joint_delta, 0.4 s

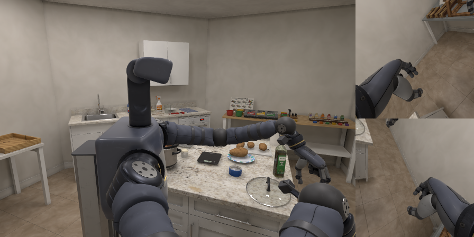R joints 64 69 -53 117 69 -73 30, 519 -292 289, 0 -1 -100, 97 26 0, 22, tips 15 21 124, 15 73 126, 7 43 74, -10 40 66, -21 39 59. L joints 77 18 -58 76 65 -76 8, 649 21 315, 0 0 -100, -74 67 0, 40, tips 15 -19 124, 24 -74 125, 7 -74 125, -10 -40 66, -21 -39 59. Torso joints 864. Base. Camera 159 -656 715, 2 97 -22, 100 -2 0

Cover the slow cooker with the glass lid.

R501496499500497498502501t500500500i500500500m500500500r500500500l500500499 L500502501499501500498499t500500500i500501500m500499500r500500500l500500500 B544503579
